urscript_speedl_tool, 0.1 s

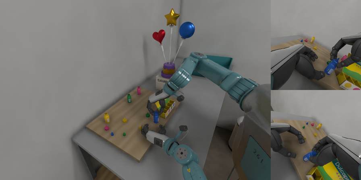R 74 468 543, 0 100 -1, -97 0 24, 16, tips 16 31 124, 23 62 125, 6 61 125. L 56 508 485, 7 33 94, 100 0 -8, 52, tips 15 -14 124, 21 -80 125, 4 -81 125. Base. Camera 555, -4 51 86, 100 7 0

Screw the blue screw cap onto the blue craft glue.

speedl(in_tool([0.000, 0.000, 0.000, 0.00, 0.02, 2.16]), a=5) # right
rq_move(252) # right
set_thumb([0.000, 0.000, 0.000]) # right
set_index([0.000, 0.000, 0.000]) # right
set_middle([0.000, 0.000, 0.000]) # right
speedl(in_tool([0.000, 0.000, 0.000, 0.00, 0.00, 0.00]), a=5) # left
rq_move(117) # left
set_thumb([0.000, 0.000, 0.000]) # left
set_index([0.000, 0.000, 0.000]) # left
set_middle([0.000, 0.000, 0.000]) # left
set_base([0.000, 0.000, 0.00])
